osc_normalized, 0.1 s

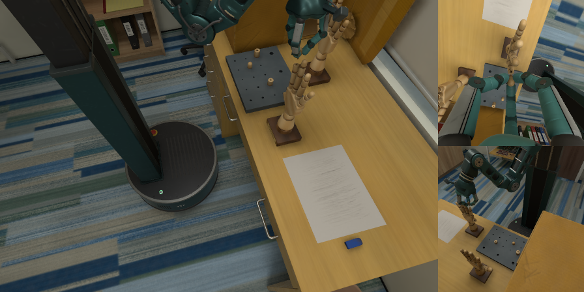R 474 -218 1067, 0 -17 -99, -97 24 -4, 9, tips 0 -13 152, 11 6 152, -11 6 152. Base. Camera 163 -687 1512, 8 48 -87, 97 -23 -3

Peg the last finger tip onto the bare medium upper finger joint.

[0.000, -0.002, -0.025, 0.000, 0.000, 0.000, 1.00, 0.000, 0.000, 0.000, 0.000, 0.000, 0.000, 0.000, 0.000, 0.000, 0.000, 0.000, 0.000]
